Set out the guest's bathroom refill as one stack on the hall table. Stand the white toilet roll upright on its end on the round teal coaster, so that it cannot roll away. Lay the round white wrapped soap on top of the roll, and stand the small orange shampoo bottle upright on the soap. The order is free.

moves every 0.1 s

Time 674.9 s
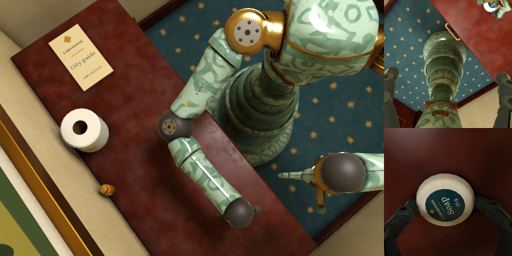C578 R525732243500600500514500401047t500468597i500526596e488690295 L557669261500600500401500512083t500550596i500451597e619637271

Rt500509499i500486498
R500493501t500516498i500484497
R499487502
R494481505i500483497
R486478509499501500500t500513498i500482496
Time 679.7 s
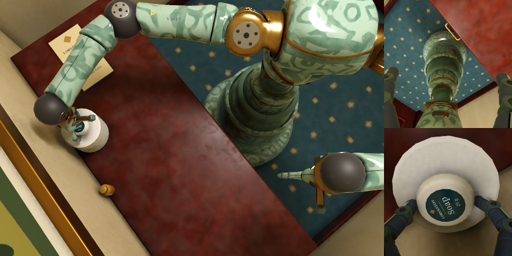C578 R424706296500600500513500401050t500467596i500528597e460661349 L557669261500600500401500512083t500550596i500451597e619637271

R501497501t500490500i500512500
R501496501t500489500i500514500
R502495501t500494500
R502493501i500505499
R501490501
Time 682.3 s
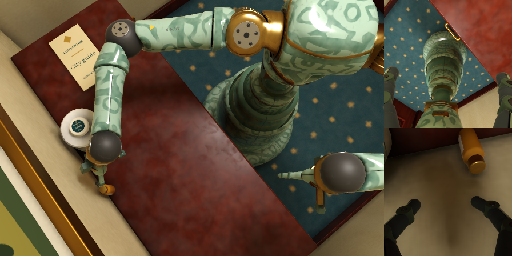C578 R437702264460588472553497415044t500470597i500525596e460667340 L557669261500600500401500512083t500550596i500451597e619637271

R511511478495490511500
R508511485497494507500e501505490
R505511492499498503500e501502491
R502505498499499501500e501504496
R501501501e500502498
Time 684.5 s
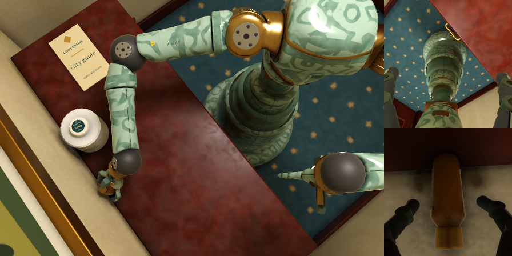C578 R440723257454581464562500421050t500469597i500530597e461674334 L557669261500600500401500512083t500550596i500451597e619637271

Ri500488500
Rt500511500i500489500
Rt500504499i500493499
Rt500504500i500496500
Rt500504499i500495499
Rt500509498i500489497
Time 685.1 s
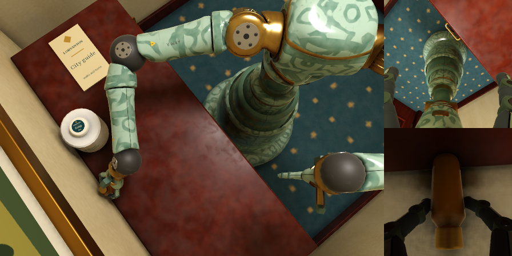C578 R440723257454581464562500421025t500482596i500518597e461674334 L557669261500600500401500512083t500550596i500451597e619637271

R501498501t500512496i500483494
R502494502
R504488504t500512496i500482493
R505481507
R504475510
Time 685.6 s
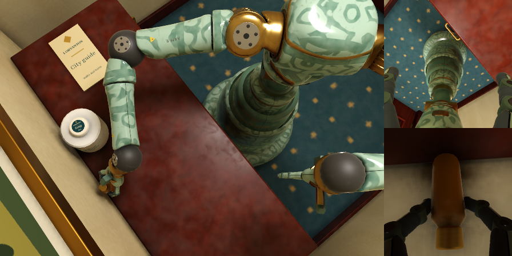C578 R441717258454581464562500421023t500483596i500517597e461672336 L557669261500600500401500512083t500550596i500451597e619637271

R500468517
R497464525
R491467532
R486471536
R483473538
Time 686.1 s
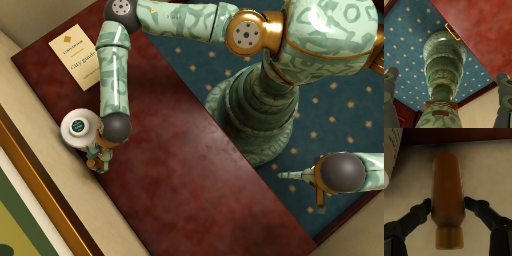C578 R436700274454581464562500421023t500483596i500517596e460660351 L557669261500600500401500512083t500550596i500451597e619637271

R482474538500501500500
R482476537
R483478536
R485482533
R488487527
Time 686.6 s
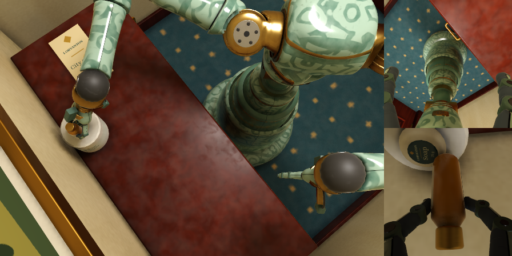C578 R426689293454581464561500421023t500483596i500517596e466649368 L557669261500600500401500512083t500550596i500451597e619637271

R492494519
R495500512
R498501506
hold
hold
hold
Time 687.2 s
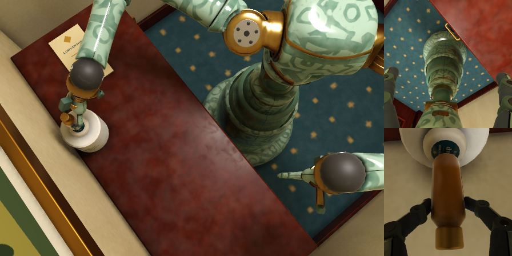C578 R424689297454581464561500421023t500483596i500517596e468648371 L557669261500600500401500512083t500550596i500451597e619637271

R502503501
R501508501
R501508501
R501506501
R502503501
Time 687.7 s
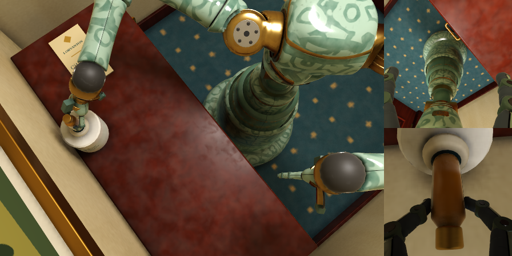C578 R424692297454581464561500421023t500483596i500517596e468648371 L557669261500600500401500512083t500550596i500451597e619637271

hold
R501499501
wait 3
Rt500506498i500491497
Rt500499500i500499500
Rt500498500i500502500
Rt500496500i500504500
Rt500490500i500511500
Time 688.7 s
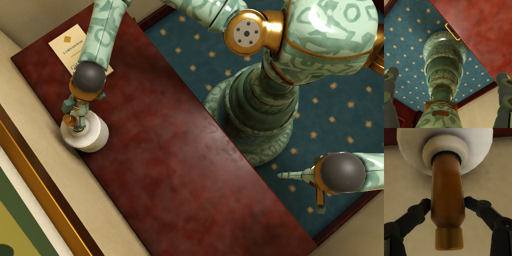C578 R424693297454581464561500421027t500481596i500518597e468648371 L557669261500600500401500512083t500550596i500451597e619637271

Rt500489500i500512500
Rt500492500i500509500
Rt500497500i500504500
hold
hold
R501496501
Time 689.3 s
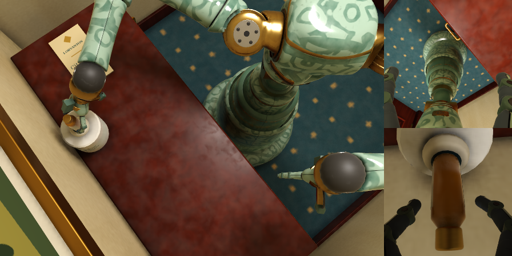C578 R424693297454581464561500421049t500470596i500529597e468648371 L557669261500600500401500512083t500550596i500451597e619637271

R501490501
R501481501
R501473501
R505467503
R511466506
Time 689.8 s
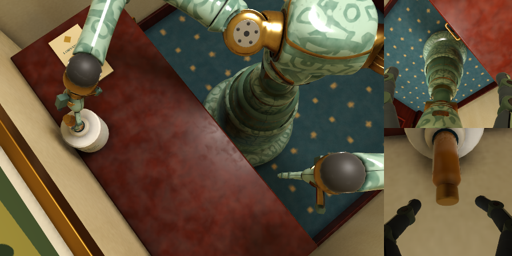C578 R424683297454581464561500421049t500470596i500529597e469646372 L557669261500600500401500512083t500550596i500451597e619637271

R522478510
R535500515
R540514518
R538519517
R530517514500500499500
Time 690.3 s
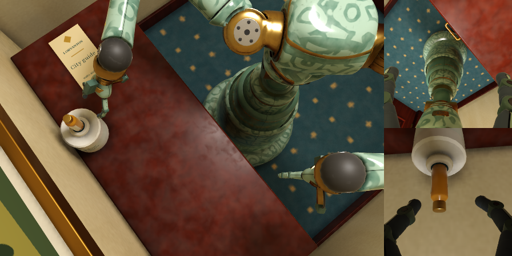C578 R440680304453581464561500421049t500470596i500530597e476642382 L557669261500600500401500512083t500550596i500451597e619637271

R520511509
R511505505
R505501503
hold
hold
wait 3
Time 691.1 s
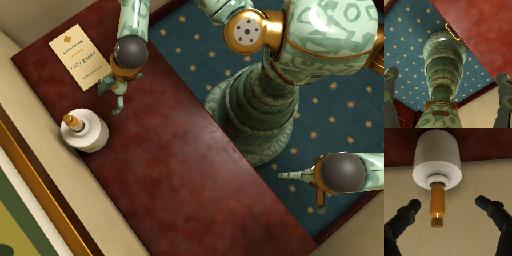C578 R447685307454581464561500421049t500470596i500530597e479642385 L557669261500600500401500512083t500550596i500451597e618637271

R500499501
Re497504499
hold
hold
hold
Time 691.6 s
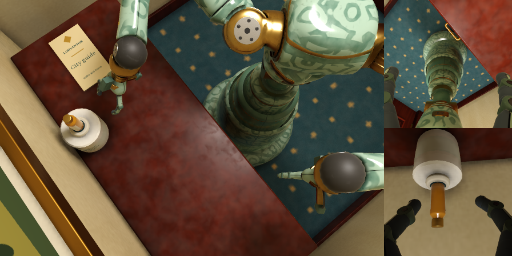C578 R447685307454581464561499421049t500470596i500530597e478643385 L557669261500600500401500512083t500550596i500451597e619637271

hold
hold
hold
hold
hold
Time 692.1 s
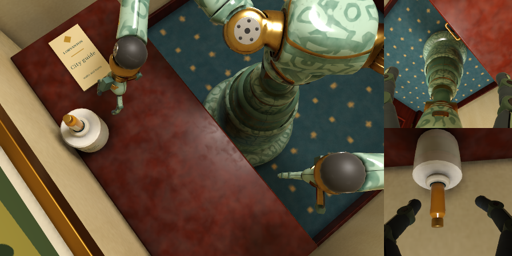C578 R447685307454581464561500421049t500470596i500530597e478643385 L557669261500600500401500512083t500550596i500451597e619637271

done
